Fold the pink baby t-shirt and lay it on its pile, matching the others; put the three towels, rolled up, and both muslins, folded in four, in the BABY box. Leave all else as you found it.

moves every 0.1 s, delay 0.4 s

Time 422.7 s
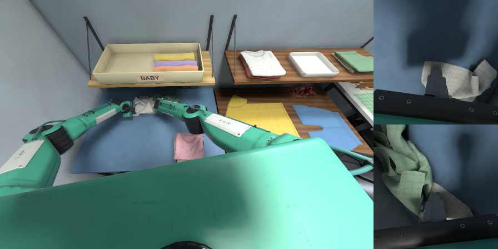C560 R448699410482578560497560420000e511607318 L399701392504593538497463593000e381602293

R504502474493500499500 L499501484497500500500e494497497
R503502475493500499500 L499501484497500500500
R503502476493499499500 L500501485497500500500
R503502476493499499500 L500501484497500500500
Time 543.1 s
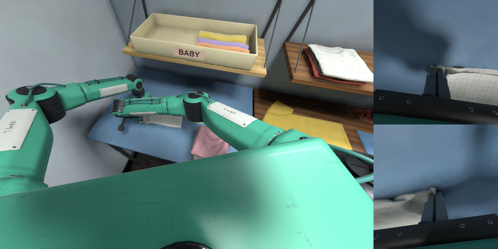C560 R427670359509595530402503519002e511595326 L432672382502600499598497481002e388575311

R507492499 L507491499
R503497499
hold
hold
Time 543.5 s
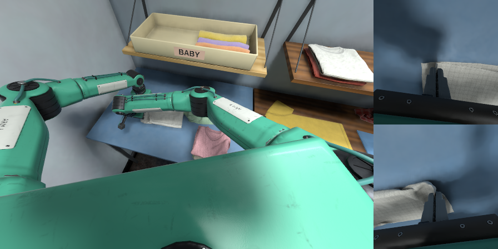C560 R431663358509595530402503519002e517592330 L435665382502600499598498481002e387570311

hold
hold
hold
R497504499 L497504500
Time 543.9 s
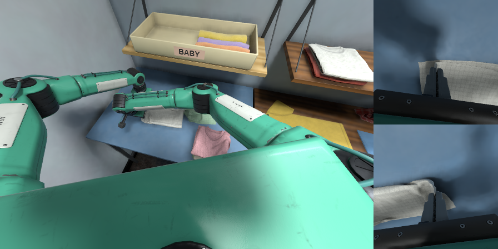C560 R432661358509595530402503519002e519591332 L437663381502600499598497481002e387568311

R493509500 L493508501
R491511500 L492510502
R491511501 L492510502
R491511500 L493509502
R492510500 L493508502
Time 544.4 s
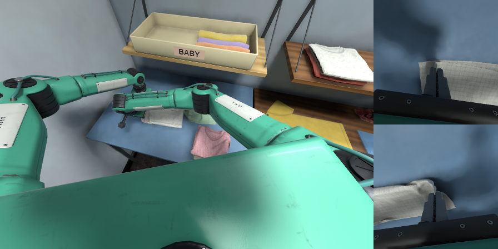C560 R432661358509595530402503519002e518592331 L436663382502600499598498481002e387569311

R496506499 L496505501
hold
hold
hold
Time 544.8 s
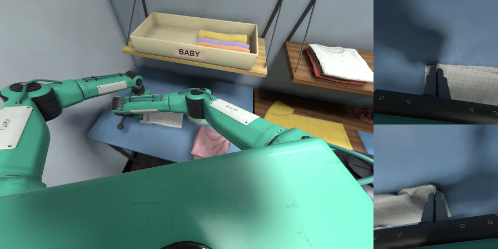C560 R428667359509595530402503519002e512594327 L432668383503600499598497481002e388572311

L500498500501500500518
L499498501
L497498501
L495498501
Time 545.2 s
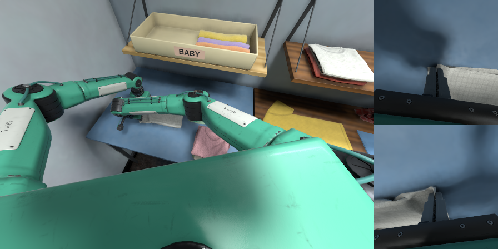C560 R427669359509595530402503519002e511594325 L431670383502600499598497481002e388573311

L493497501
L493496501
L495491501
L497487500
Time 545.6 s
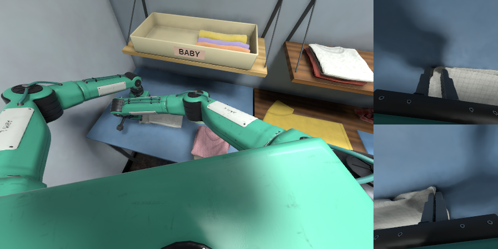C560 R426669359509595530402503519002e511594325 L430670384503600500598497481020e387573310

L499490499
L500496499
Le505499504
L501499499
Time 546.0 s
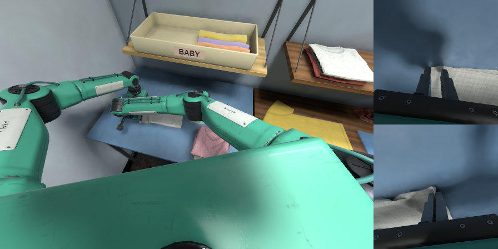C560 R426669359509595530402503519002e511594325 L427668384503600500598497481020e386573310

hold
hold
hold
L502502496500497499520
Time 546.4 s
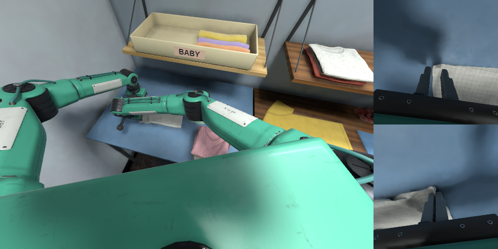C560 R426669359509595530402503519002e511594326 L426666385502600500598497481020e385571310

L504505493499495498500
L504507493499495497500
L504507495500497498500
L503507496
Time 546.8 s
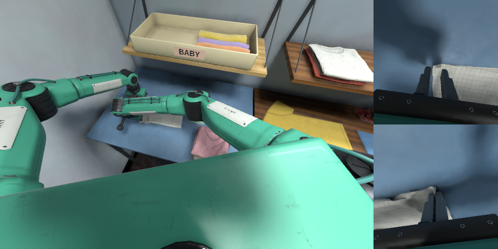C560 R426669359509595530402503519002e511594325 L426666384503600500598497482020e385571310

L502506497
L501506498
L501506498
L501504498
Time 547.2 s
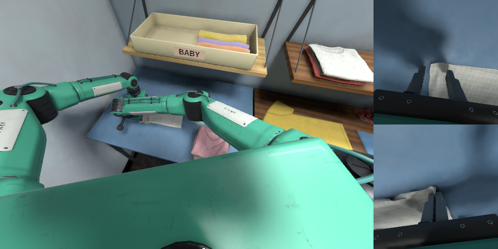C560 R426669359509595530402503519002e511594325 L428670382506600499599494488040e384573309

hold
hold
L501502499500499500493
hold
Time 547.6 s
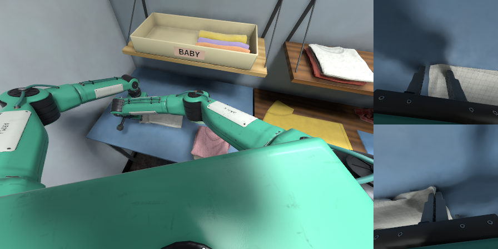C560 R426669359509595530402503519002e511594326 L428672382506600499599494488040e385575309

L501502498500500499500
L502501498500500499493
hold
L502501498500500500493
hold
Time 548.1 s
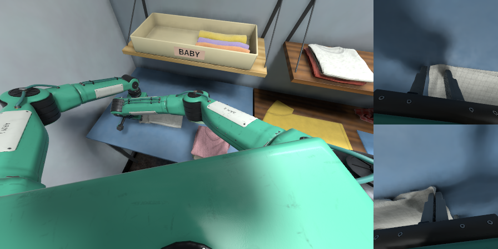C560 R426669359509595530402503519002e511594326 L427672382505600500599495488033e385575309

L502501499500500499493
hold
L501501498500500500495
hold
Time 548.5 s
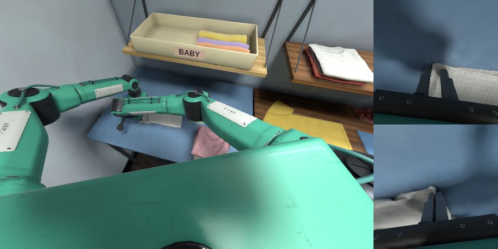C560 R426669359509595530402503519002e511594326 L427672382505600500599495488019e385575309

L500502499500500500497
hold
hold
hold
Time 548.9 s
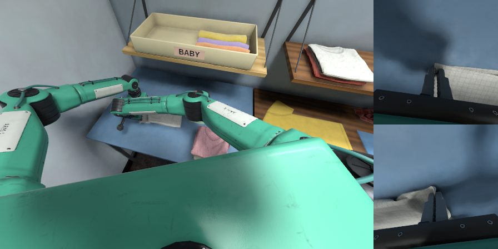C560 R426669359509595530402503519002e511594326 L428672382506600500599494488006e384575308

L500502498500500501497
hold
hold
L500502499500500500504
hold
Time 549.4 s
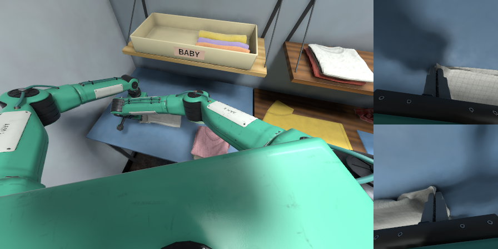C560 R426669359509595530402503519002e510594326 L428672382507600500599493488002e384575308

hold
hold
hold
hold
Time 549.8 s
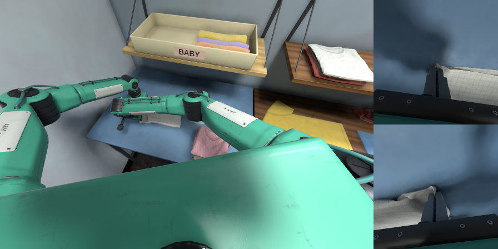C560 R426669359509595530402503519002e510594326 L428672382507600500599493488002e384575308

R503494499 L504495499
R506489499 L508488498
R508486499 L511483499
R510486498 L512481499
R511485497 L513482498e504490505
R511486498 L513485498
R507491498 L508490499
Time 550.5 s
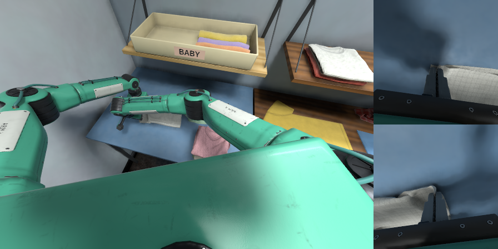C560 R427667359509595530402503519002e512594327 L429670381506600500599494488002e384574308

hold
hold
hold
R498505499 L500504500500501501500
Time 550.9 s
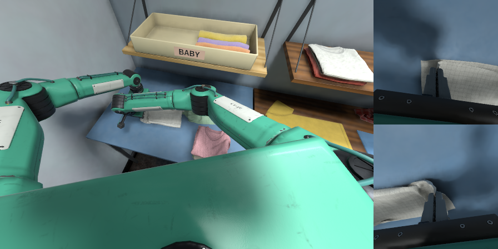C560 R431661359509595530402503519002e518592331 L434663381506600500599494488002e384569310

R494510500 L499508501500502502500
R492512500 L498510501501503502500
R492512500 L498510501501502502500
R493512499e487502491 L498510501501502502500
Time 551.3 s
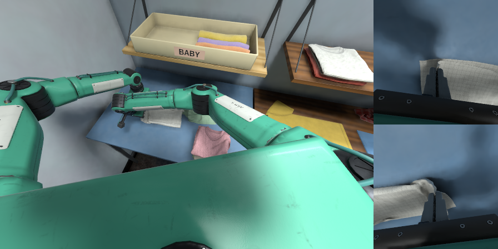C560 R432660358509595530402503519002e518592331 L435662381506600500599494488002e385569310

R493511499 L499508501501502502500
R496506499 L500504501
hold
R500499498
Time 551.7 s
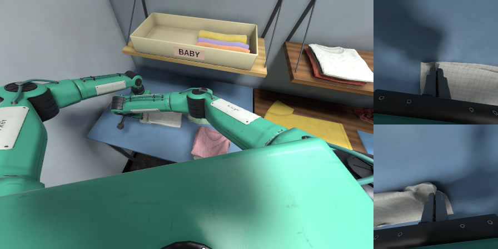C560 R429666359509595530402503519002e514594328 L434667381504600499599496485002e386571310

hold
hold
L500498500501500500518
L499498501
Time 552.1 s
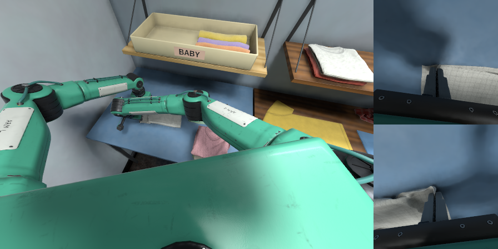C560 R427669360509595530402503519002e511594325 L433670382502600500599498483002e387573311

L496498502
L493499501
L491499501
L491497502
L493491502
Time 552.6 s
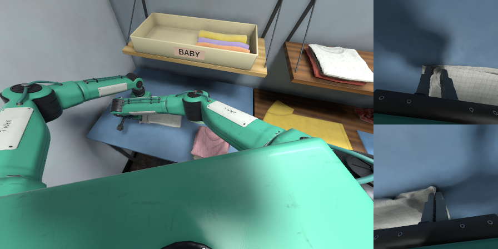C560 R426669359509595530402503519002e510594325 L432670382502600501599498483020e387573310

L496487501
L499490499
hold
L500499499
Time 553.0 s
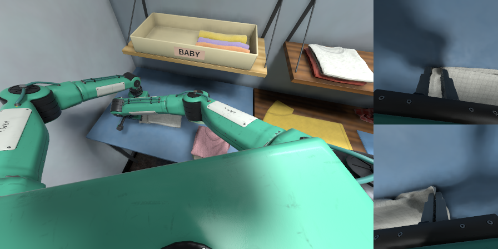C560 R426669359509595530402503519002e510594325 L429670383502600501599498483020e386573310

hold
L502500498500500500520
L507501494500497501500e504499503
L511503491499494501500e506499504
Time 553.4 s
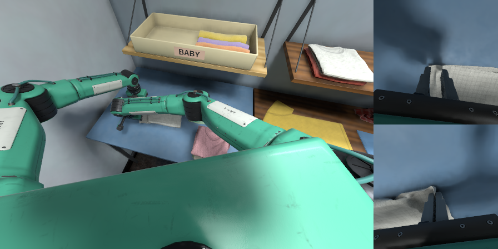C560 R426669359509595530402503519002e510594325 L427666384502600501599498483020e385571309

L512503491499494501500
L509505493500496501500
L506507495
L503507497
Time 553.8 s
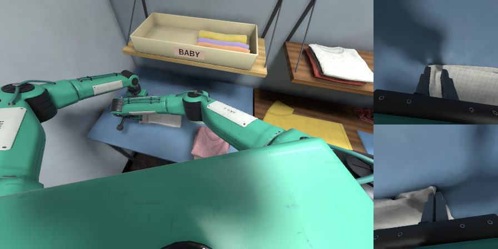C560 R426669359509595530402503519002e511594325 L428667383502600501599499485020e385571309

L502509498
L501509498
L501505498
hold
